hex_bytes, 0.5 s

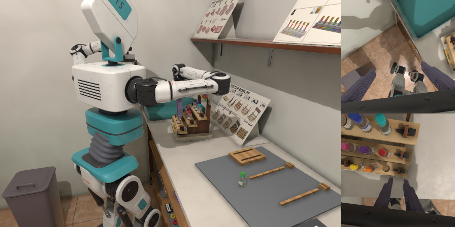R 45 448 1151, 0 100 1, 13 1 -99, 30. L -294 292 1369, 0 100 0, 99 0 -15, 128. Base. Camera 1407, 0 36 93, 100 1 0

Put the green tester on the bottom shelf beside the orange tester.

995DD78507FD8067FEB0D800800800800800800000800800800
